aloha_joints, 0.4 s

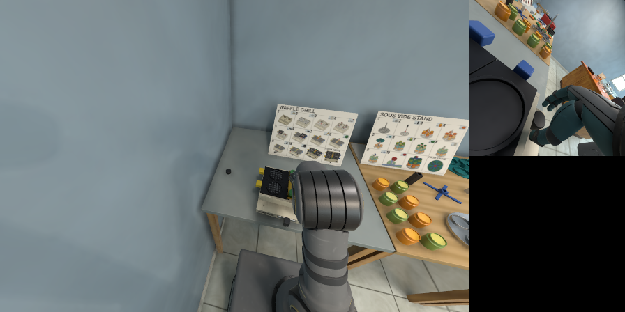R joints -39 24 -39 124 -26 55 128, 360 -91 64, -3 -2 -100, -33 -94 3, 46, tips 12 10 104, 20 68 106, 5 69 105. Torso joints 580. Base. Camera 19 176 694, 69 15 -71, 21 -98 0
[-0.681, 0.413, -0.679, 2.171, -0.456, 0.964, 2.230, 0.57, 0.012, 0.010, 0.104, 0.020, 0.068, 0.106, 0.005, 0.069, 0.105, 0.580, 0.000, 0.000, 0.000]

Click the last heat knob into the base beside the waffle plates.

[-0.794, 0.186, -0.688, 2.157, -0.587, 1.139, 2.165, 0.57, 0.012, 0.010, 0.104, 0.020, 0.068, 0.106, 0.005, 0.069, 0.105, 0.580, 0.000, 0.000, 0.000]
